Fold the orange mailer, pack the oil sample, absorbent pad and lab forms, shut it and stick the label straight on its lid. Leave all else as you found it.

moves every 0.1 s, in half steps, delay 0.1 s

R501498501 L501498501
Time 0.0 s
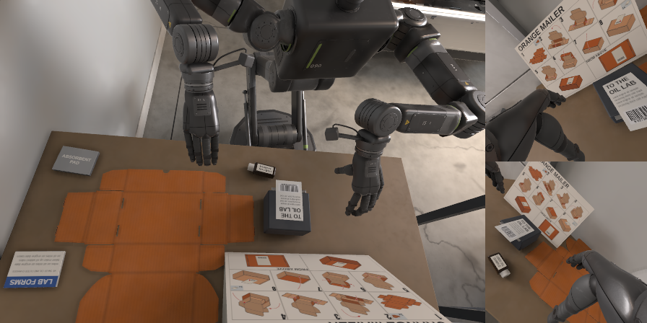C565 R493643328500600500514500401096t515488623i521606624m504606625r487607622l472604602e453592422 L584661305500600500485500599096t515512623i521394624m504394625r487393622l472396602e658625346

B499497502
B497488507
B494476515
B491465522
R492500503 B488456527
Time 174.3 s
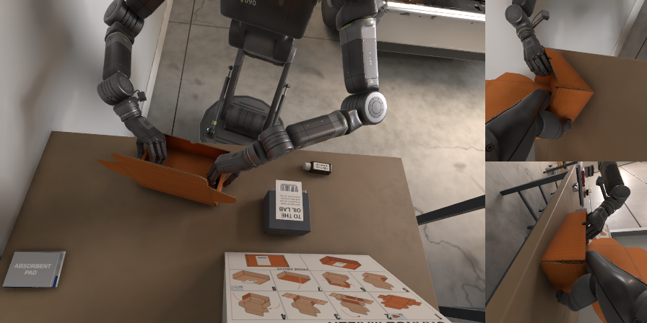C565 R447688332489574433596490473028t515525624i521568625m504569625r487569622l473570609e417656444 L504688316483584448596501472007t515454623i521433625m504433625r488432621l472434609e604650365

L502504504471498519500i500503499l500501500
L502506504475498515500i500502499r500501500
L503514503482500508500t499494498l500501500
L504522501489500503500m500501500
L503526500
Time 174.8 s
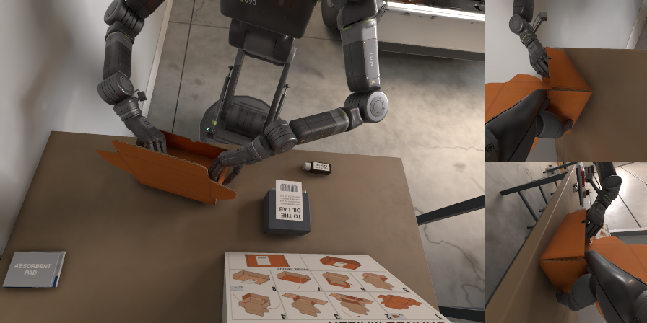C565 R447688332489573433596490473028t515525624i521568625m504569625r487569622l473570609e417656444 L503686316475572435596508472007t516456624i521434624m504434625r488433622l473432609e608654370

L506530500l500501500
L506530500493500499500
hold
hold
hold
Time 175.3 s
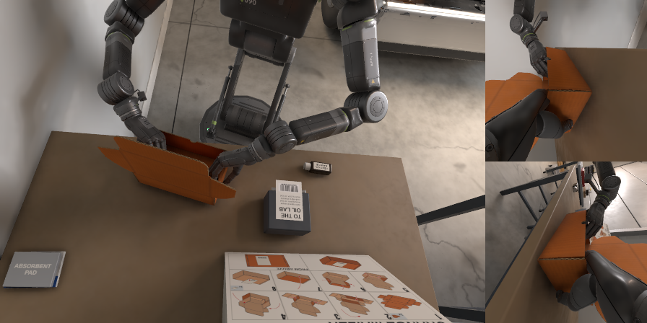C565 R447688332489573433596490473028t515525624i521568625m504569625r487569622l473570609e417656444 L503687316475573436596509473007t516456624i521434624m504433625r488432622l473432609e608654370

hold
R501496501496500502500
R500494503490498502500
R500496503 Ll499501500
hold
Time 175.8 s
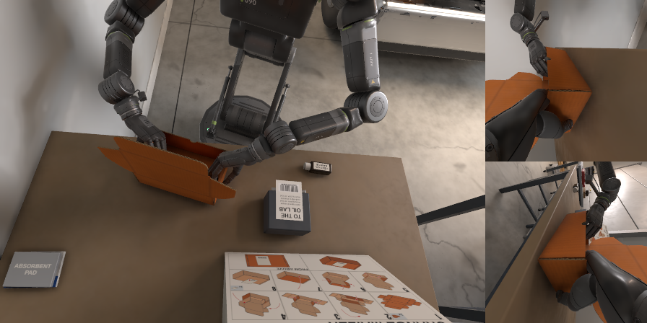C565 R447687332489570430596489475028t515525624i521568625m504569625r487569622l473570609e417657446 L503687316475573436596509473007t516456624i521434624m504433625r488432622l473432609e608654370

hold
R504508498 L506526500
R507514498 L506524500
R510512498 L507522498
R511508500500502500500 L510522495490502499500
R515508498499504501500 L514522488490506499500
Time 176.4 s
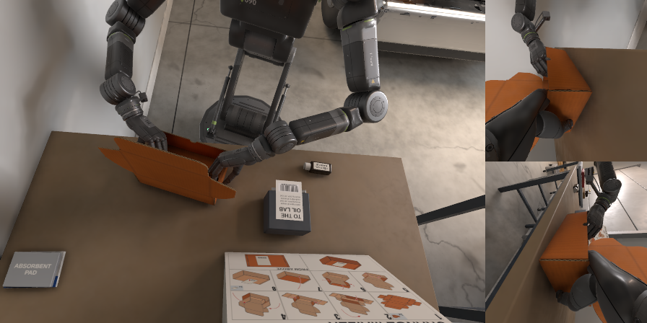C565 R448688332490571430596489474028t515525624i521568625m504569625r487569622l473570609e417657445 L503687316475573436596509473007t516455624i521434624m504433625r488432622l473431610e608654370

R520506496499506501500 L519522482493508499500
R523506496499508501500 L523522478493508499500
R523504496499508501500t500503499 L525520479492508500500
R525504496499506501500 L525520476492508500500
R524504495499506501500 L523522475493508499500
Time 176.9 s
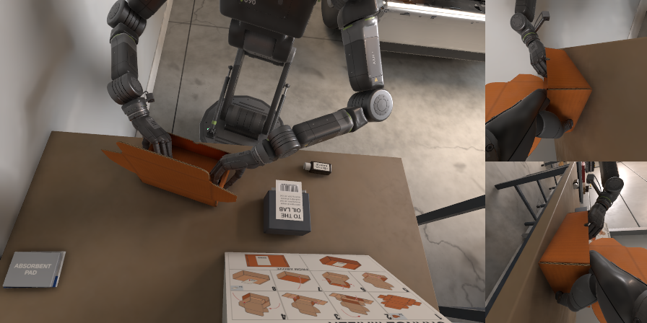C565 R451688332486571431595489469030t515523625i521568625m504569625r487569622l473570609e418658445 L505687314472572437594508468007t517456624i521434624m504433625r488433622l472432610e610651368

R524504495497508500500t500504499 L523522475494510500500
R524504495497508500500t500504500 L523522475494510500500
R524504495500508500500t500505500 L523522475494510500500
R521504495499506501500 L522522477494508500500e508494500
R515504495 L518522481e507496501
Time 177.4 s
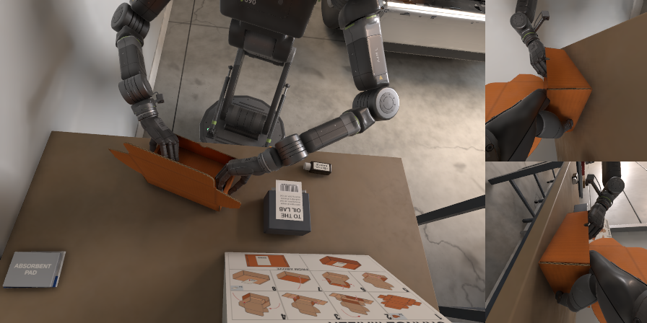C565 R456688331481571432592490463030t515524625i521568625m504569625r487569622l473570609e421661444 L509687309468572439592508462007t517455624i521434624m504433625r488433622l472432610e612647366

Rt500505499 L512520487493504502500
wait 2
Rt499505499 L508522494
R504502498t499503499i500503500m500502500r500502500l500503500 L508520494t500497499i500501500m500501500l500501500
L507516495t500501500i500501500m500501500r500501500l500501500
R501500499l500502500 L505512494i500499500m500499500r500499500l500499500
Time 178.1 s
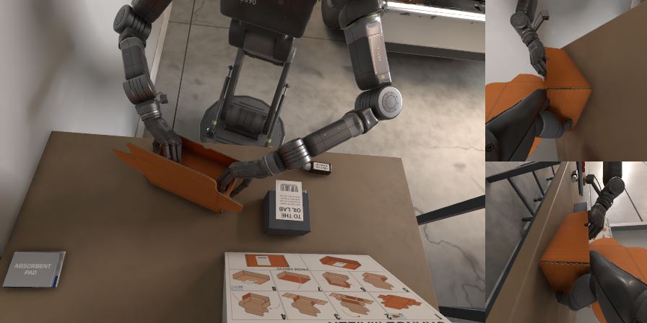C565 R457688331480571432592490462030t515524625i521569625m504569625r487570622l473572609e422662444 L509687308467572439592508461007t517456624i521434625m504433625r488432622l473432610e612646366

Rt500503499 L504508496t500502500i500498500m500498500r500498500l500498500
R500498500 L503504497t500502500i500497500m500497500r500497500l500497500
R500496500t500502499 L501502499t500503500i500497500m500497500r500496500l500496500
R499496501 L500498500t499514500i500491500m500492500r500492500l500492500
R499494501 L499494501t499517500m500494500r500494500l500495500
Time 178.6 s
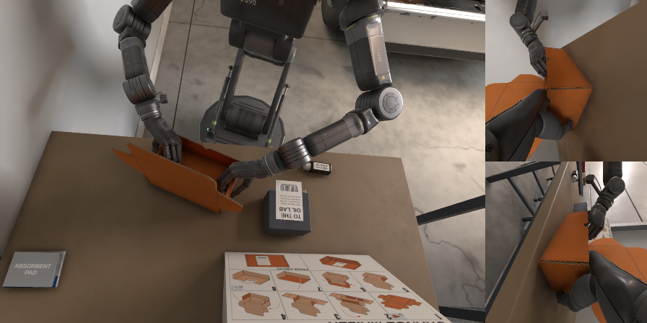C565 R457688331480571432592490462031t515525624i521571625m504571625r487571622l473573609e422661444 L509686308467571438592508460013t517458624i521431625m504430625r488429622l473429610e612646366

R499496501499500499500t500501500 L499494501t499515500i500495500m500497500r500498500l500499500
Lt499509500i500500501m500501500r500502500l500503500
Li500503501m500503500r500504500
Rt499500500 Li500504500m500504500r500504500
Rt500499500 Li500505500
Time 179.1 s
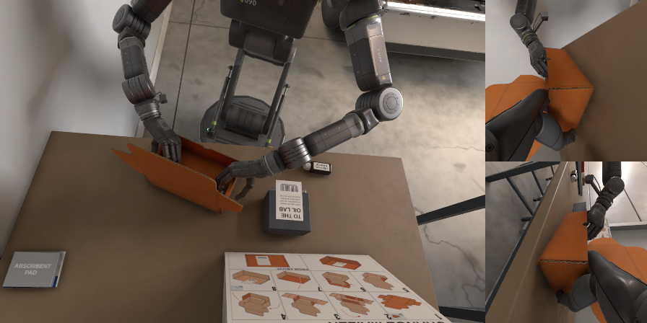C565 R457688331480571432592489462031t515525624i521571625m504571625r487571622l473573609e421661445 L509685308467570437591507460035t515476624i521426626m504427625r488427622l473426610e613646366

R501498501
Rt500498500
L500498503
R502498504 L500496506
L502496507
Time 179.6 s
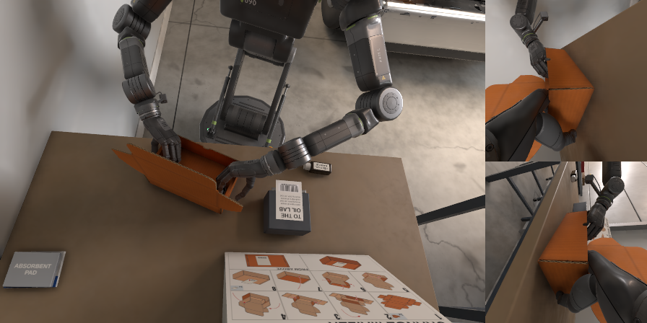C565 R457688331480571432592489462033t515523624i521571625m504571625r487571622l473573609e421661445 L509685308467570437591508460032t515477624i521430626m504429625r488429622l473426610e613646366

hold
hold
hold
R497460503t500497500i500503500m500503500r500503500l500503500 L497460503
R493420505t500491500i500509500m500509500r500509500l500508500 L496422504501498499500
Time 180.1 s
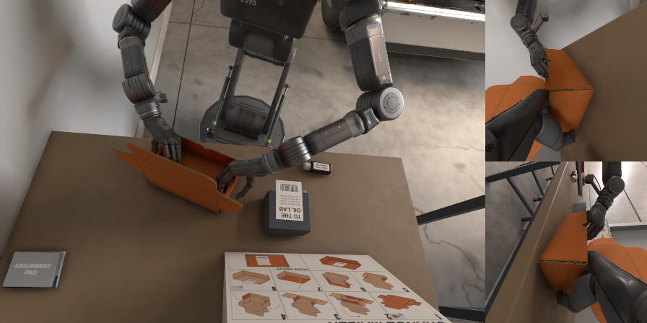C565 R457687331480571432592489462033t515523624i521571625m504571625r487571622l473573609e421661445 L509685309467570437591507460032t515477624i521430626m504429625r488429622l473426610e613646366

R492386509501504499500t500486500i500514500m500514500r500513500l500514500 L500398511506492500500
R494386516507510495500t500483500i500517500m500517500r500515500l500516499 L511412518513484498500
R498398526514518491500t500482500i500517500m500518500r500517500l500516497 L521440525518476498500
R503412532518526487500t501482500i500517500m500518500r500516499l500514495 L529464527521470498500
R507426537522532485500t501483499i500515499m500517500r500514499l499512494 L535482530524466498500
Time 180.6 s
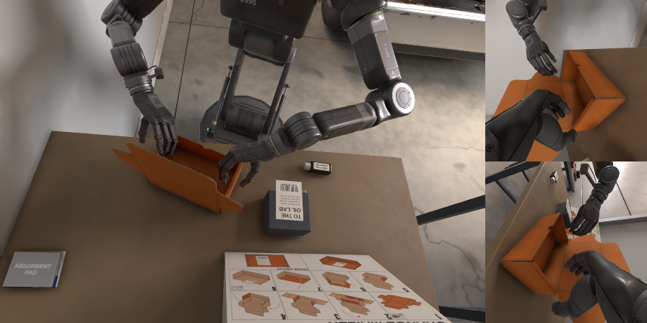C565 R455663335478575438588488454076t514502624i521593626m504593625r487592622l473594607e416654442 L511666312475576440596509472032t515477624i521430626m504429625r488429622l473426610e616639363

R507428537522532482500m500511500r500509500 L535484530525464499500
R506428538522532482500i500505499r500506500 L537484531525464499500
R506430538522532482500r500505500 L535484530525466499500
R506430538521532481500l500503498 L535484530524466501500
R504430537519532479500 L535484530526466502500
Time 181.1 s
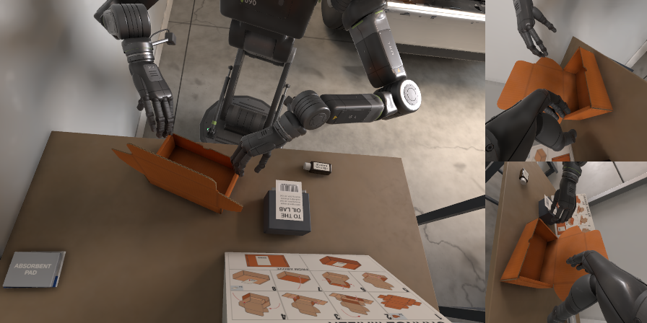C565 R457644346476589462568487428096t515488623i521604625m504606625r487606622l472602604e415647433 L521663321493589454599511506032t515477624i521430626m504429625r488429622l473426610e621638366

R503430538518532478500 L537486531524466503500
R503430538516532477500 L538486530523466505500
R504432539515532475500 L538486530523466508500
R503430538513532477500 L538484530523466510500
R503432538513532477500e486450479 L538484530523466510500
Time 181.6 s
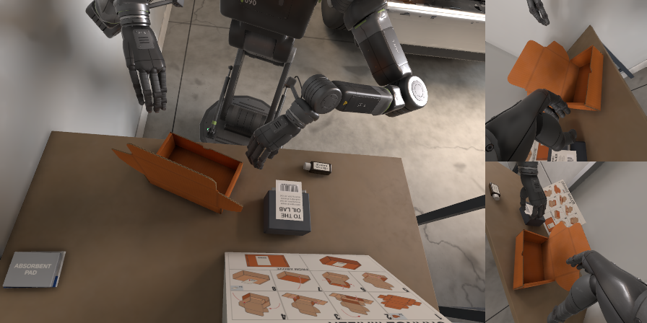C565 R457630355486597478546487412096t515488623i521604625m504606625r487607622l473601604e414640427 L530660328498595470593512534032t515477624i521430626m504429625r488429622l473426610e626637368

R503432538512530476500e476434494 L538486530523466510500
R501436537510530477500e470430503 L538486530522466512500
R501442534509526478500e476438505 L538486530522466512500
R502464524508518486500e483456506 L535488527520468511500
R500480511504508493500e489472509 L529486522517474508500
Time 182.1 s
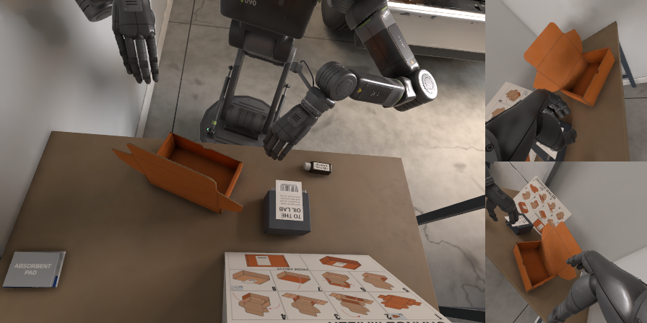C565 R458615364500599489521489403096t515488623i521604625m504606625r487607622l473601604e410626425 L539657335494599487578512562032t515477624i521430626m504429625r488429622l473426610e633636373

L519492515510484504500
hold
hold
L500500500500500500500
R500498503
hold
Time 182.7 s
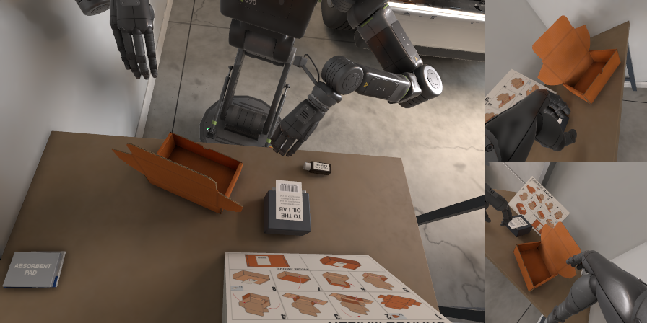C565 R458614364502600490519490402096t515488623i521604625m504606625r487607622l473601604e408623426 L542656338492599493571510570032t515477624i521430626m504429625r488429622l473426610e636634375

hold
B501500501
B504499507
B511498520
B520498535
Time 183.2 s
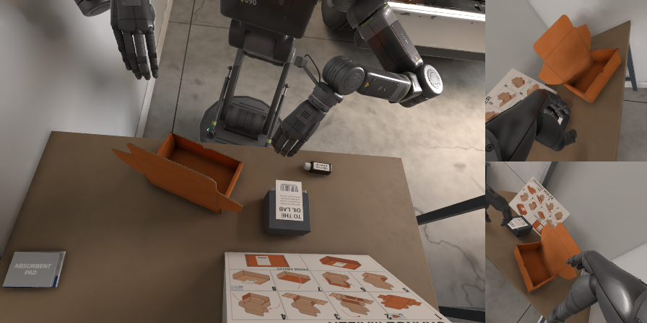C565 R460613362502599490521490403096t515488623i521604625m504606625r487607622l473601604e408623421 L544656337492599492569511571032t515477624i521430626m504429625r488429622l473426610e637634376

B528497549
B534497560
B539496568
B541496572
L501498501 B542496575
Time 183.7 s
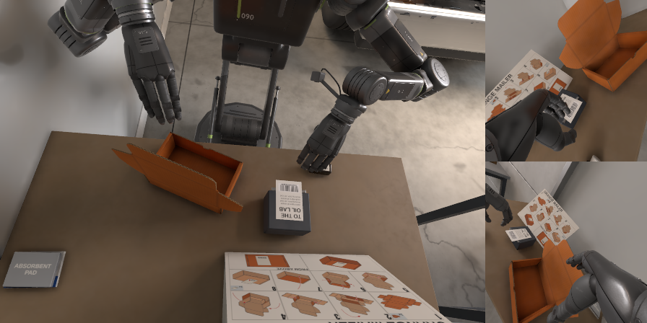C565 R476614330504599491542490410096t515488623i521604625m504606625r487607622l473601604e412623377 L563656324494599491552510585032t515477624i521430626m504429625r488429622l473426610e646634384

B541497574
B539497569
B536497563
B530497552
B522498540
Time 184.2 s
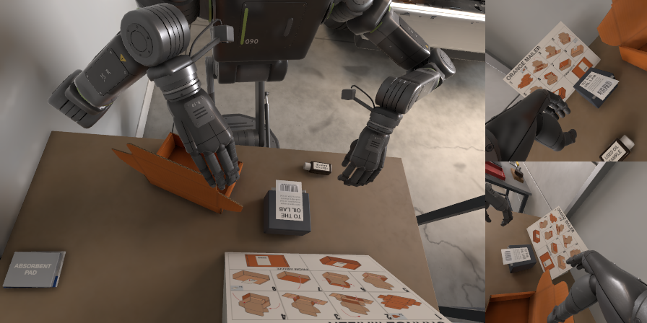C565 R499614302506600492561490422096t515488623i521604625m504606625r487607622l473601604e425623338 L586656317496599490531510594032t515477624i521430626m504429625r488429622l473426610e652634393

B514498526
L499496507 B506499512
hold
hold
hold
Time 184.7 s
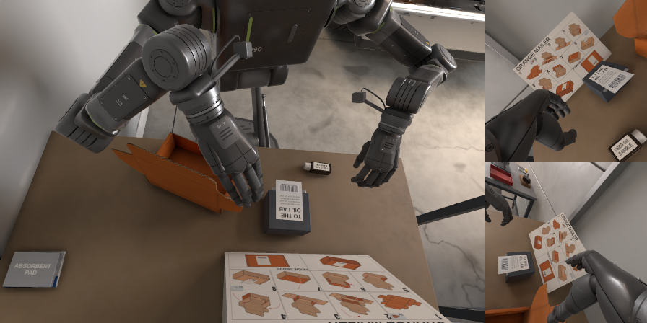C565 R507613297506599492566490426096t515488623i521604625m504606625r487607622l473601604e432623323 L592656317497599490525511596032t515477624i521430626m504429625r488429622l473426610e654634397

hold
R466502487501506501500e457484523
R428502477501512501500e427482544
R398502468501518501500
R393504469503518500500
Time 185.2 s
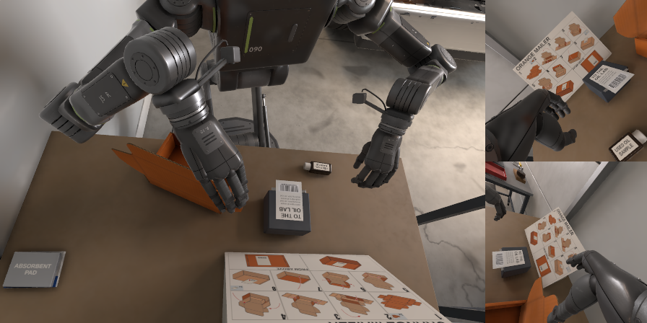C565 R496614292505600493561491421096t515488623i521604625m504606625r487607622l473601604e422620330 L592656316497599490525510596032t515477624i521430626m504429625r488429622l473426610e654634397

R388504464501518501500
R388504464501518501500
R390506463501520501500
R390508463501520501500
R391512464501520501500
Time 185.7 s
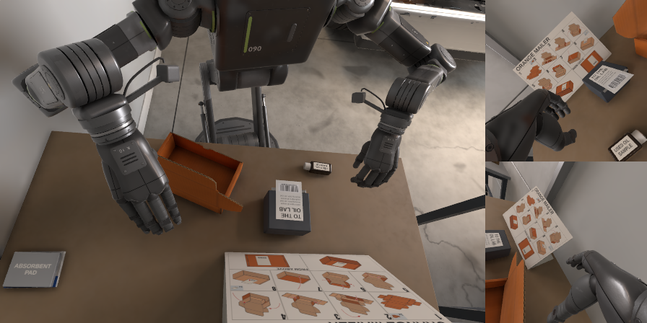C565 R471616284504600494549493413096t515488623i521604625m504606625r487607622l473601604e410619342 L592656316497599490525510596032t515477624i521430626m504429625r488429622l473426610e654634397

R391520464503518503500
R395530466503518503500e469496548
R397540464501518501500
R404552468501518501500
R408560469501516501500
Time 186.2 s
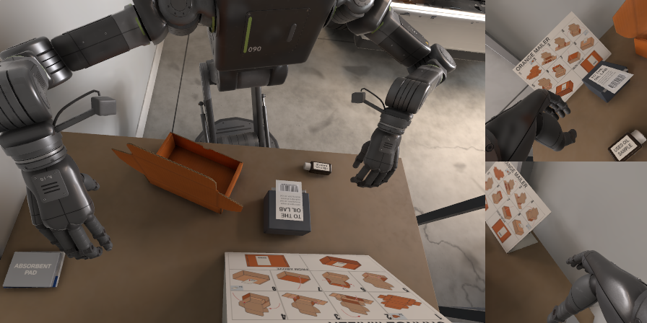C565 R445623275502600496535495406096t515488623i521604625m504606625r487607622l473601604e401617354 L592656317497599490525510596032t515477624i521430626m504429625r488429622l473426610e654635397

R414570472501516501500
R418574473501514501500
R420576475501514501500
R420578472501514501500
R421578473501514501500
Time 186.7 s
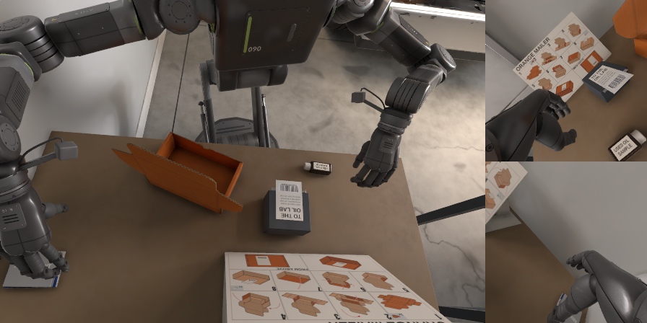C565 R423642267501600498523497403096t515488623i521604625m504606625r487607622l473601604e396614364 L592656317497599490525510596032t515477624i521430626m504429625r488429622l473426610e654635397

R423578472501514501500
R421578473501514501500
R421578473501516501500
R421578473501516501500
R421578473501514501500
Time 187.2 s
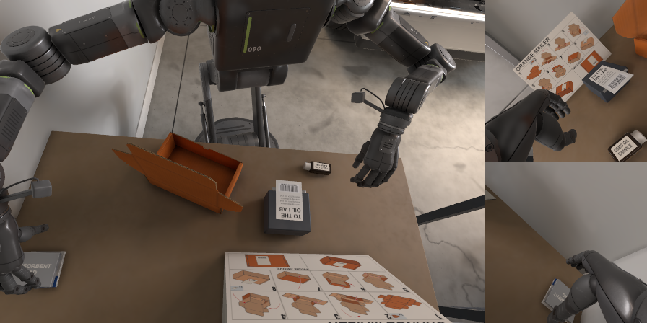C565 R403661261501600499511499401096t515488623i521604625m504606625r487607622l473601604e397619362 L592656317497599490525510596032t515477624i521430626m504429625r488429622l473426610e654635397

R428570474501512501500
R440558480500510503500
R466532487
R487512496499504501500
hold
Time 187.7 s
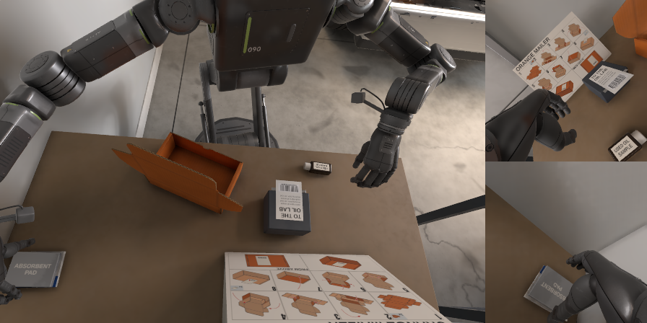C565 R389676255500600500502500400096t515488623i521604625m504606625r487607622l473601604e403629355 L592656316497599490525510596032t515477624i521430626m504429625r488429622l473426610e654634397

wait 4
R503496500
hold
hold
R501496501
hold
hold
R500520503
R497544503
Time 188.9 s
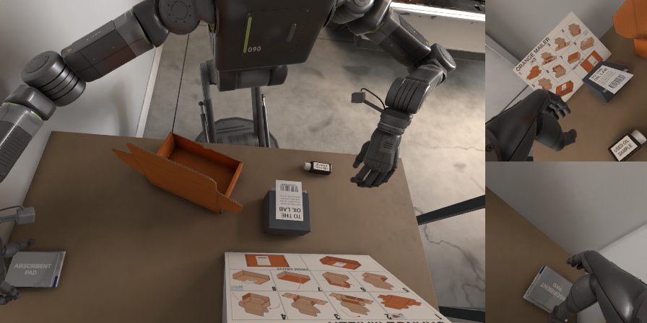C565 R389677255500600500502500400096t515488623i521604625m504606625r487607622l473601604e403629355 L592656316497599490525510596032t515477624i521430626m504429625r488429622l473426610e654635397

R497558503501502501500
R496554502
R499546501
R501536501
R501518501
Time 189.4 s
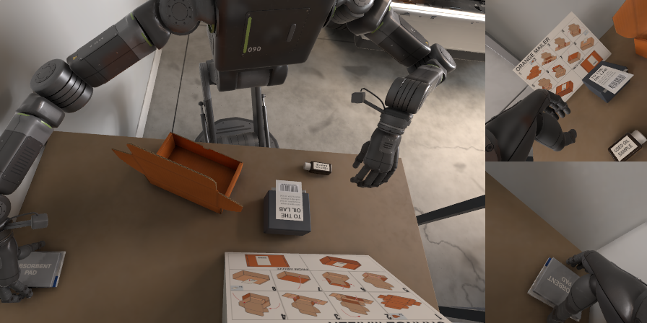C565 R388690255500600500501500400096t515488623i521604625m504606625r487607622l473601604e406634354 L592656316497599490525510596032t515477624i521430626m504429625r488429622l473426610e654635397

R501506501
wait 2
R501498501
Rt500503501i500497501m500497500r500497500l499497502
Rt500508502i500492501m500491500r500492500l499495503
Rt500511501i500489500m500488500r500488500
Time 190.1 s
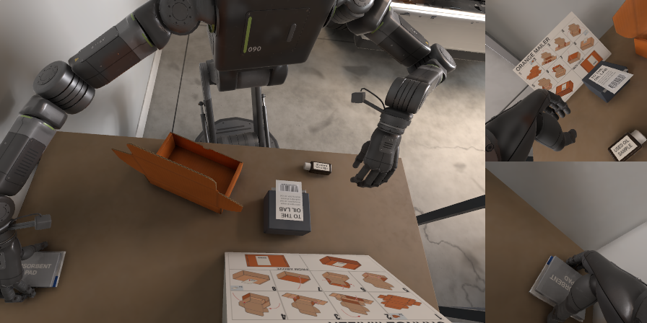C565 R388691255500600500501500400096t515490624i521600626m504604625r487603622l472599605e406635354 L592656316497599490525510596032t515477624i521430626m504429625r488429622l473426610e654635397

Rt500512500m500488500r500488500l500496502
Rt499509499i500495498m500495500r500495500l500497501
Rt499497500i500507499m500495500r500495500l500497501
Rt499504501i500501501m500499501r500499500l500496502
Rt500510501i500494501m500497500
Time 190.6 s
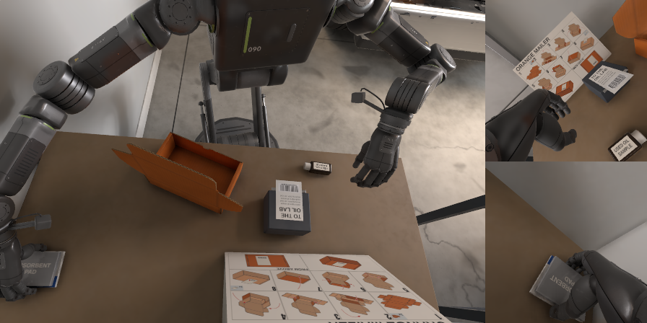C565 R388691255500600500501500400086t515496624i521599625m504595625r487593621l472593608e406635354 L592656316497599490525510596032t515477624i521430626m504429625r488429622l473426610e654635397

Rt500517501i500488501m500496500r500498500
Rt500518500i500489500m500495500
Rm500494500r501496500
hold
Ri500491501
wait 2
R497472503499502499500
R496442504499504499500
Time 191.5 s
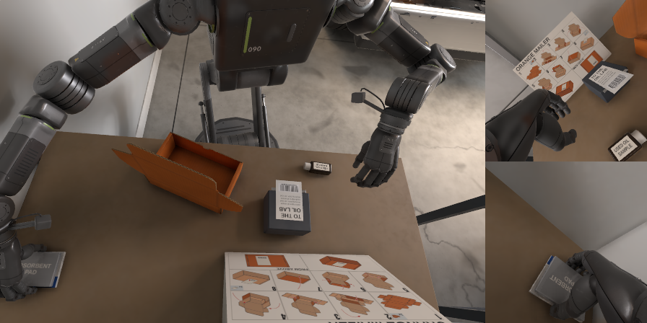C565 R388691256500600500501500400080t515499624i521594625m504595625r488593621l472591609e406634354 L592656316497599490525510596032t515477624i521430626m504429625r488429622l473426610e654635397

R507410507499502499500
R526398510500498500500i500490501r499497500
R553400516500494500500e470448529
R576410521499492499500
R589420525499490499500
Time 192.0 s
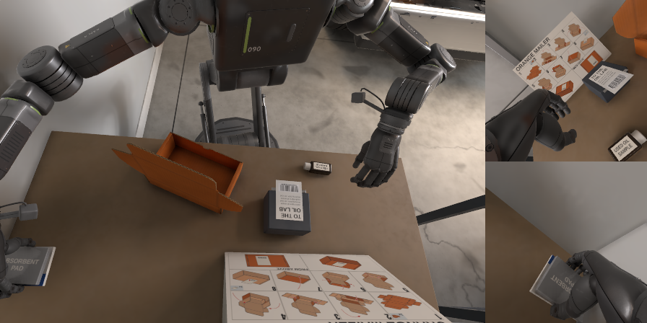C565 R392672257500600499501499400080t515500624i521594625m504595625r487590621l472591609e400626358 L592656316497599490525510596032t515477624i521430626m504429625r488429622l473426610e654634397

R590422526499490499500
R589422525499490499500
R590420524499488499500
R590420524499488499500
R591420525500488500500
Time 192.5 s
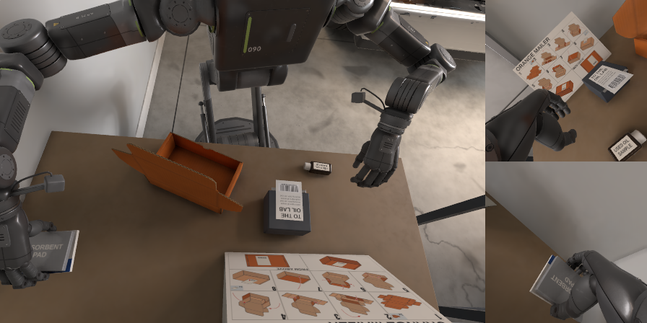C565 R413653263501600498510498400080t515500624i521594625m504595625r487590621l472591609e396616364 L592656317497599490525510596032t515477624i521430626m504429625r488429622l473426610e654635397

R591420525500490500500
R590422524499490499500
R590424524499490499500
R590422524499488499500
R591422525499488499500
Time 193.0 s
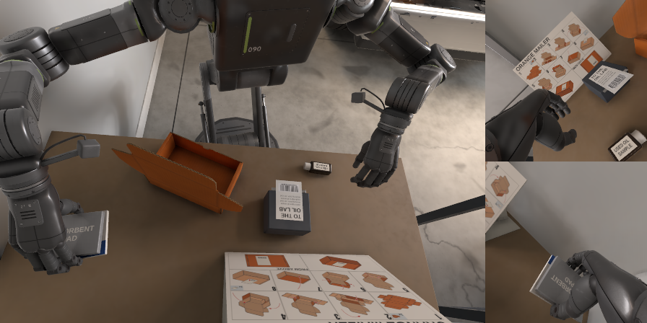C565 R437632270501600497519497402080t515500624i521594625m504595625r487590621l472591609e400619356 L592656317497599490525510596032t515477624i521430626m504429625r488429622l473426610e654635397

R591422525499490499500
R591422525500490500500
R591422525500488500500
R593428526500486500500
R597434530499486499500e546470442
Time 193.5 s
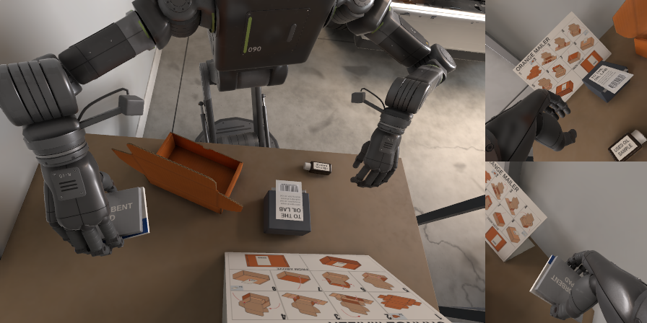C565 R459614276502600496529496404080t515500624i521594625m504595625r487590621l472591609e411619339 L592656316497599490525510596032t515477624i521430626m504429625r488429622l473426610e654635397

R602448537496482499500e534462458
R603464541496478499500e527462468
R605488546497474497500i499490501r501498500e530480471
R606506547497472497500e533498470
R605526551497470497500
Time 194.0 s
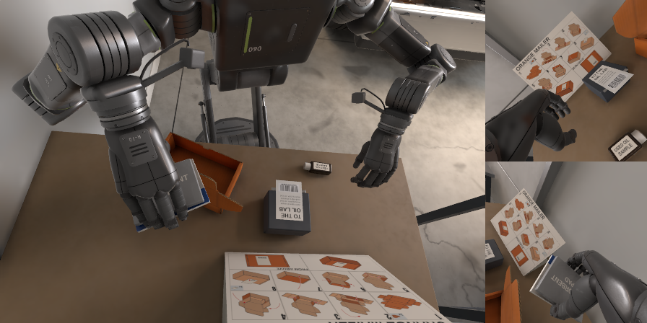C565 R482605284503600494543493410080t515500624i521594625m504595625r487590621l472591609e418612332 L592656317497599490525510596032t515477624i521430626m504429625r488429622l473426610e654634397

R599534549497468497500
R591536546497470497500
R577530541497474497500
R545518525
R517506511500494497500
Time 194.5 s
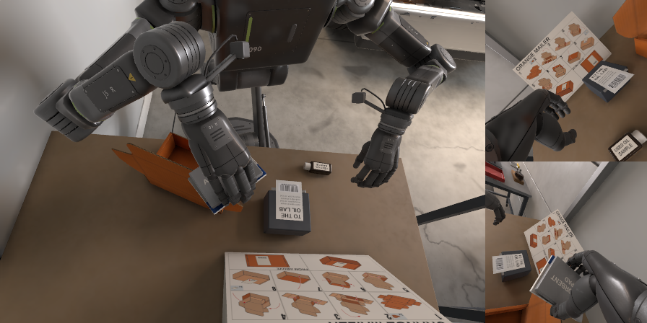C565 R507613296506599492565490424080t515500624i521594625m504595625r488590621l472591609e428617325 L592656316497599490525510596032t515477624i521430626m504429625r488429622l473426610e654635397

hold
hold
hold
L500498503
hold
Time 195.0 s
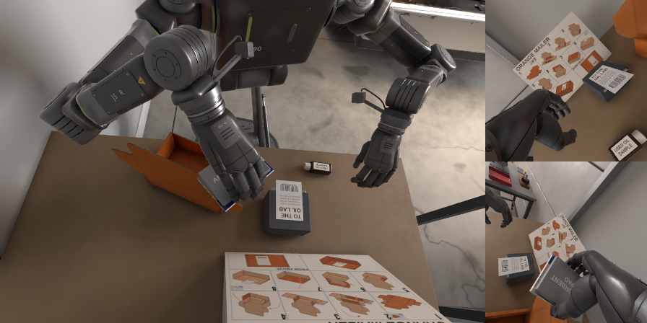C565 R508614296508599493565489425080t515500624i521594625m504595625r488590621l472591609e428618325 L592656317497599490525510596032t515477624i521430626m504429625r488429622l473426610e654635397

R497498503
hold
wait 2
B499500499
B492501492
B478503479
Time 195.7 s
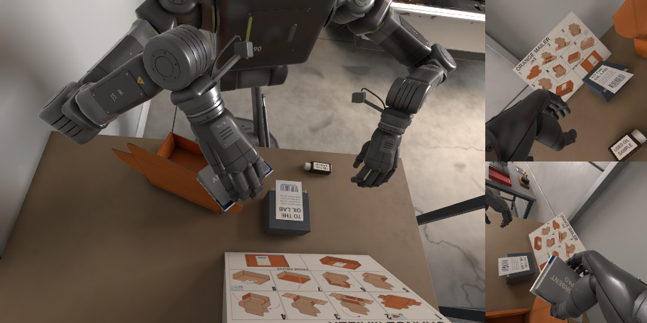C565 R508614297508599493565489425080t515500624i521594625m504595625r488590621l472591609e427618325 L592656317497599490525510596032t515477624i521430626m504429625r488429622l473426610e654634397

B463505465
R496490516497500500500 B452507454
B445509448
B444509447
B448509451
